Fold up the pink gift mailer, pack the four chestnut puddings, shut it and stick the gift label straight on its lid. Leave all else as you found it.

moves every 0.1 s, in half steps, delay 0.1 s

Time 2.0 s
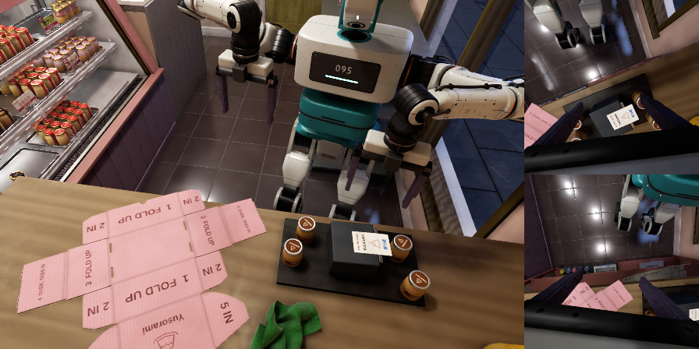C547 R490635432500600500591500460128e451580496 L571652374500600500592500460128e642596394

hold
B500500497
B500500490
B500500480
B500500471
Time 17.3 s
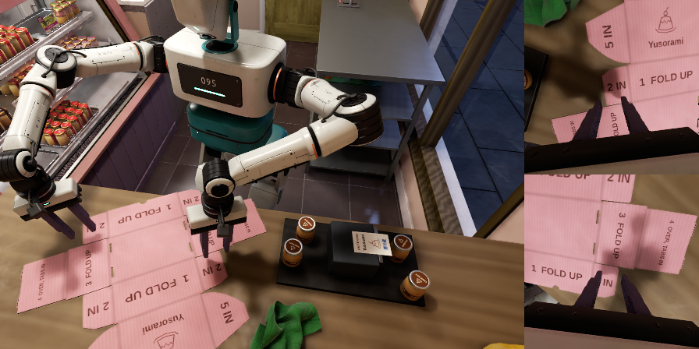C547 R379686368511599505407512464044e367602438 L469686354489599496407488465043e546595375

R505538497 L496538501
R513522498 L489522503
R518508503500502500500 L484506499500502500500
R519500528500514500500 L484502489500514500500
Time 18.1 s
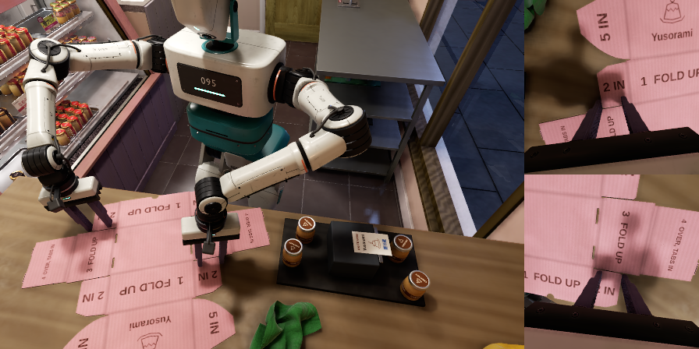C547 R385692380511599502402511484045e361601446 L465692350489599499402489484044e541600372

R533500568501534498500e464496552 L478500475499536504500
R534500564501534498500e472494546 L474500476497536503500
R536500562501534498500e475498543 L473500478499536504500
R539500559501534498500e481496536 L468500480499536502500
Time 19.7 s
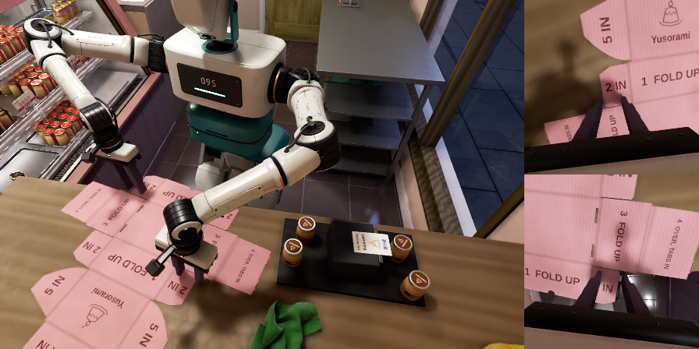C547 R401691411512599495409513540044e348597468 L455691340489599505409488541043e527607369

R502498509 L538496579
R502498509 L539498580501500498500
R500498508 L539498580e546476513
R501498511 L539498582
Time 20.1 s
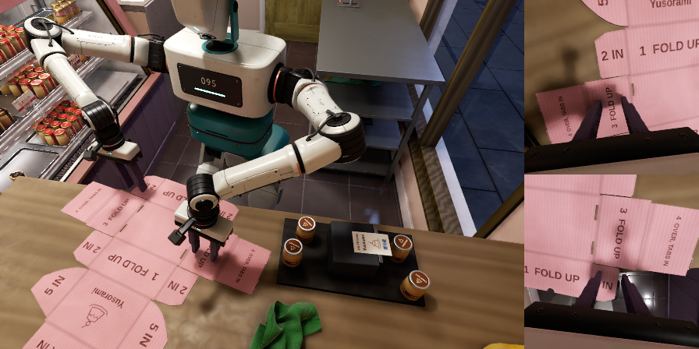C547 R402690413510599496409511540044e348596469 L463690357489599504409488541043e539603371

R501496511 L539498582501500498500
R502496509 L539498582
R502498509501500502500 L539498582
R502500507 L535500574
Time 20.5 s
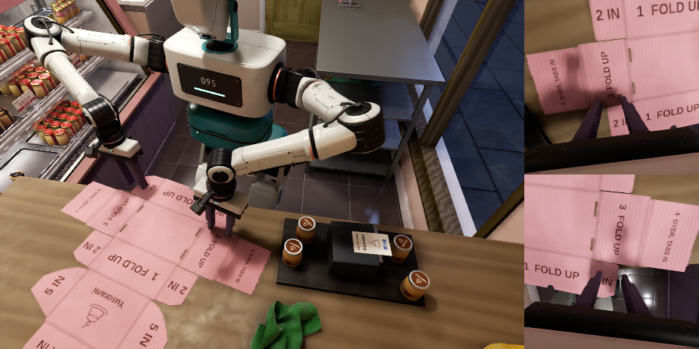C547 R402689415510599496409511541044e348596470 L471689375489599503409489541043e549599374

R503512503 L520512547
R504524499 L501524517
R507520496 L492520506e479500494
R510506495 L491506504
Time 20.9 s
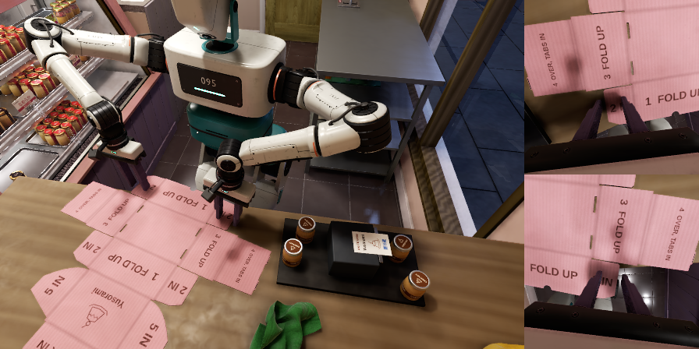C547 R403693416509599496409510541044e348597469 L475692384490599504409489541044e552600375

R510500495 L488502505
R509500496 L486502504
R505496497 L489498503
R502490499 L493492502
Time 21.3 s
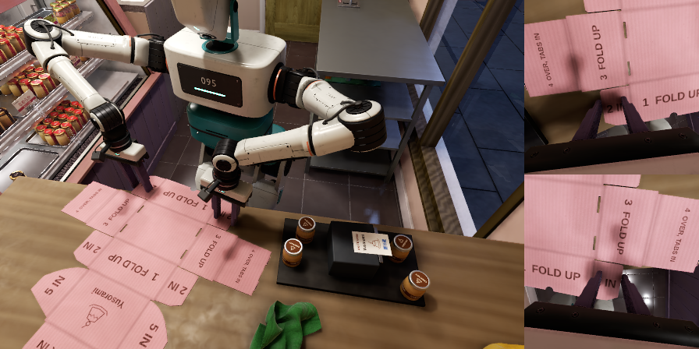C547 R405693415509600496409510541045e349596466 L473692385491600504409490541044e549598375

R505484497 L496484501
R507480498 L495478503
R507476498 L491476502
R507476496 L489478503
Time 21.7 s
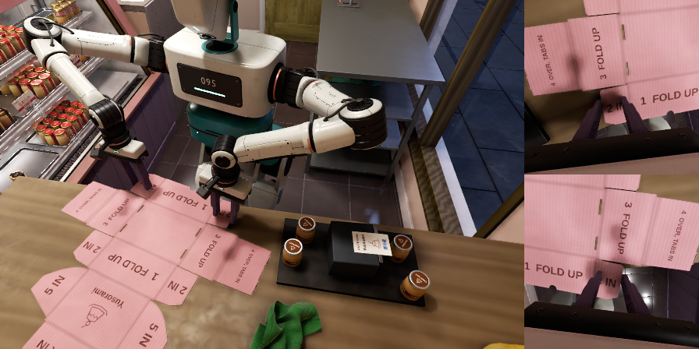C547 R405689415509600497409509541045e350595467 L473689385491599504409490541044e549597375

R510478495 L489478503
R510482495 L489480503
R500500500 L498498499
R490520505 L510520495
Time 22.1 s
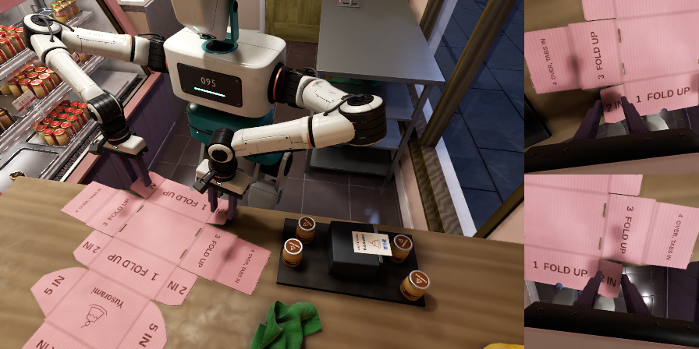C547 R406685414509600496409509541045e350593467 L471685385491599504409490541044e549595375

R488532507 L512532493
R493532504 L507532496
R502520499 L498520501
R507504496 L491504504
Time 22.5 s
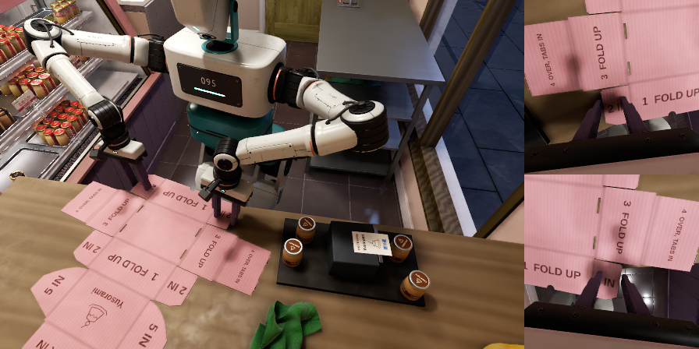C547 R404692415509599496409510540044e349597468 L473692384490599504409489541043e550599375

R510488495 L491486504
R512474495e506482500 L488474505
R514468494e509480498 L484470506
R522470490497500495500e506486500 L479468508501500504500
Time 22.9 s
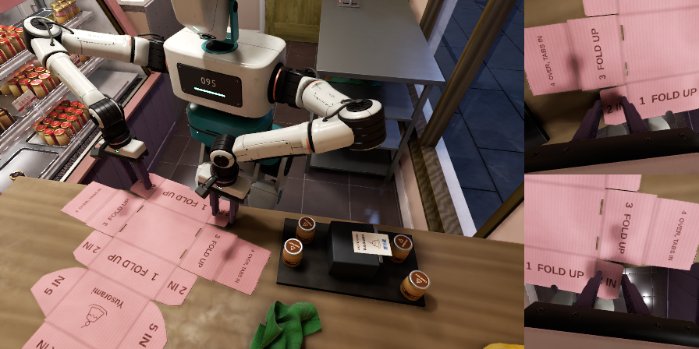C547 R405688414508600497409509541045e350595466 L472688385491600504409490541044e549598375

R536468483492500485500 L464466517506500514500
R553466476487498471500 L448466522513500529500e521504506
R564472473481498459500 L438474528519500541500
R553484476480500455500 L446482522520500545500
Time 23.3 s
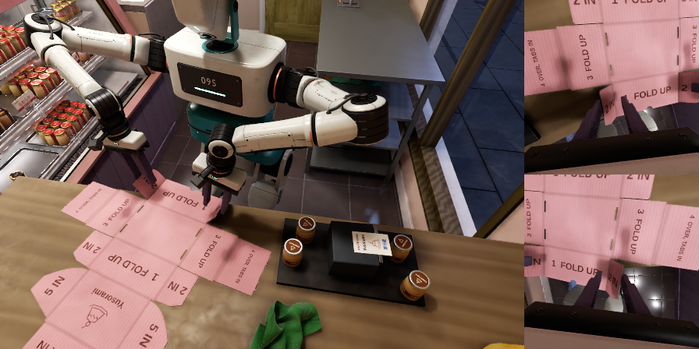C547 R413681411521597491411522539045e350594468 L465681388479597509411477540044e550596376

R545488480481500457500 L455486520519500543500
R540494482485500466500 L460494518515500534500
R540512482 L460512518
R541526481500500500500 L458526517498500499500
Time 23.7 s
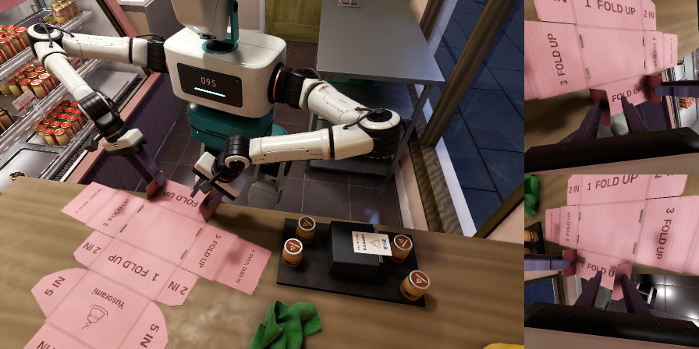C547 R422679407545587480421550535045e344603476 L455679392454586521421450535044e559605377

R536538483504500507500 L462540516496500493500
R529544487504500507500e525492441 L471544513496500493500
R517532492e516496465 L485530508
R502508499501500502500 L498508501499500498500
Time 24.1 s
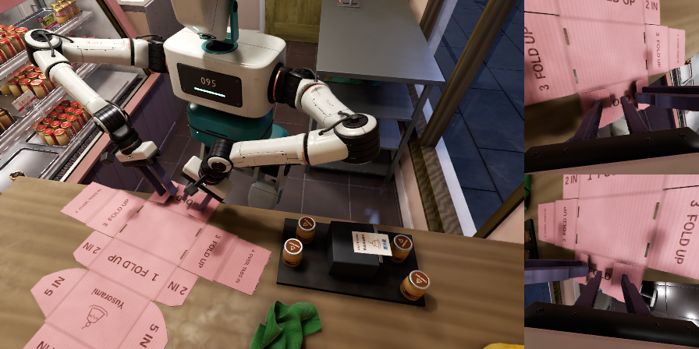C547 R430688404542589482419545536045e348602464 L448687396459589518419455537043e547605372

R484478506503500511500 L514480494495498488500
R467458513508500521500 L534456485492498479500
R452458522513500529500 L548458478487500473500e492446514
R450474523515500529500 L550474477487500471500
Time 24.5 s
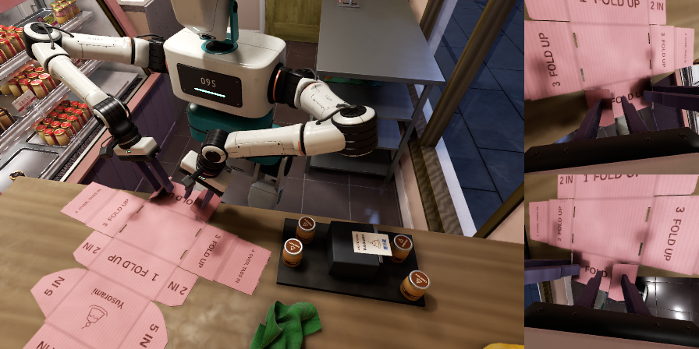C547 R425682406531594486414534538044e350597463 L452682394468594514414466538043e545600373

R467488513509500519500 L534488485492500479500
R488498505
hold
R500500500
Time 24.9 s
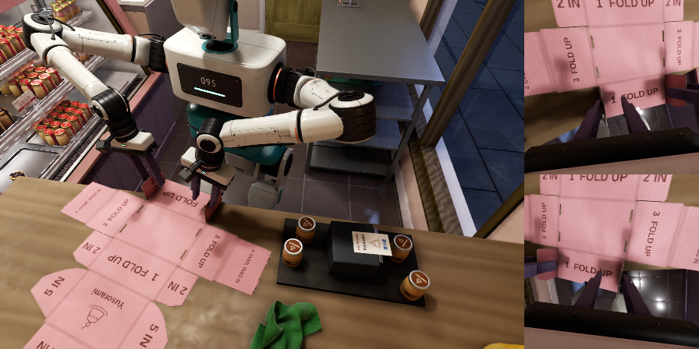C547 R419680408520598491411522540044e353591463 L458679391480598509411478540043e543593375

R498496501 L502496499
R484476506504500507500 L517476492496500493500
R469456506506500514500 L526458481494500486500
R453464476505500512500 L513464448495500488500
